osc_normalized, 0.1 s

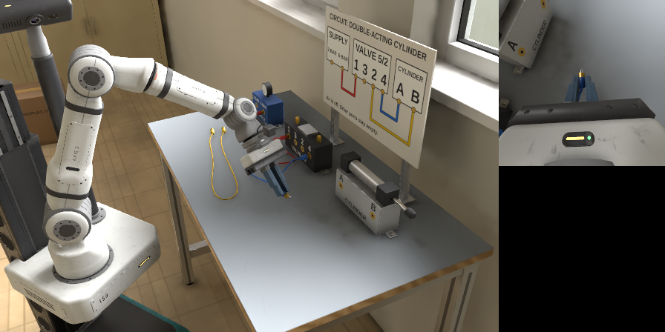R 515 320 59, 63 -18 -75, -26 -96 0, 11. Base. Camera 1007 -526 765, -48 69 -54, 84 54 -6

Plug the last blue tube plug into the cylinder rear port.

[0.030, 0.017, 0.016, 0.000, 0.001, 0.112, 0.99, 0.000, 0.000, 0.000]
